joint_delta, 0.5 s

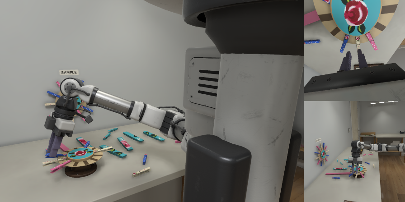R joints 32 78 -71 97 -92 92 146, 759 194 86, 4 34 -94, -99 -11 -8, 20. Torso joints 616. Base. Camera 33 285 398, 81 -54 -20, -55 -83 2

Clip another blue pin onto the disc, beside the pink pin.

R441574455386423470089500 B500500500
